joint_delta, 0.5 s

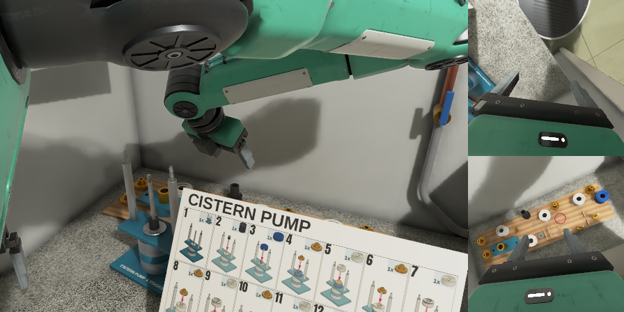R joints 55 73 -86 125 32 -88 -61, 463 -454 1031, 31 -49 -82, -85 -53 0, 73. L joints 13 10 -54 116 18 -115 61, 347 3 942, 0 0 -100, 0 100 0, 110. Torso joints 838. Base. Camera -203 -198 1402, 83 -32 -46, -36 -93 0

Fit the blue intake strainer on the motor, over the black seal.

R430587482429477622546500 L500500500500500500500500 B500500500
